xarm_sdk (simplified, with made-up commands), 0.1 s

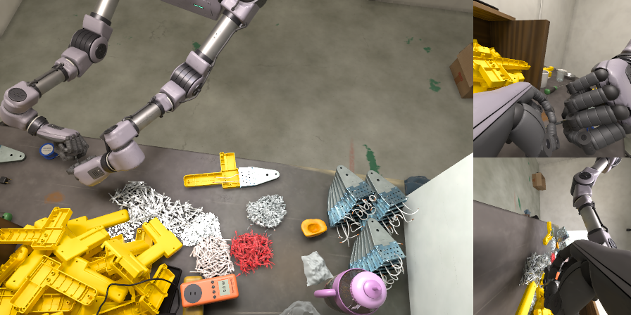R 690 -83 129, 53 55 -64, -65 75 11, 0, tips 16 37 108, 22 54 109, 5 44 66, -12 41 59, -27 39 54. L 697 -77 112, -15 -72 -68, -95 29 -11, 0, tips 16 -39 108, 21 -51 109, 5 -45 64, -12 -43 57, -28 -40 52. Base. Camera 897 546 1132, -40 -15 -91, -42 91 3
right.set_servo_cartesian([690.0, -82.7, 128.9, 170.3, 49.2, -146.4])
right.set_gripper_position(0)
right.move_thumb(15.6, 37.1, 108.2)
right.move_index(21.5, 54.3, 109.0)
right.move_middle(5.0, 43.5, 66.3)
right.move_ring(-11.6, 41.2, 59.3)
right.move_little(-27.4, 38.9, 53.8)
left.set_servo_cartesian([697.5, -76.6, 111.5, -171.1, -46.8, -113.8])
left.set_gripper_position(0)
left.move_thumb(15.5, -39.0, 107.8)
left.move_index(21.2, -51.4, 109.2)
left.move_middle(5.0, -44.9, 64.4)
left.move_ring(-11.7, -42.7, 57.0)
left.move_little(-27.6, -39.8, 51.8)
base.move(0.0, 0.0, 0.0)

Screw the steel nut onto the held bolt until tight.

right.set_servo_cartesian([688.5, -82.8, 128.7, 173.6, 48.9, -142.2])
right.set_gripper_position(4)
right.move_thumb(16.4, 40.2, 107.0)
right.move_index(21.5, 51.8, 108.1)
right.move_middle(5.0, 43.5, 66.2)
right.move_ring(-11.4, 41.3, 59.3)
right.move_little(-27.2, 39.0, 53.7)
left.set_servo_cartesian([696.6, -76.6, 110.9, -171.2, -46.8, -113.7])
left.move_thumb(16.9, -42.4, 106.1)
left.move_index(21.3, -47.6, 107.2)
left.move_middle(5.0, -44.9, 64.3)
left.move_ring(-11.6, -42.8, 56.9)
left.move_little(-27.4, -39.9, 51.8)
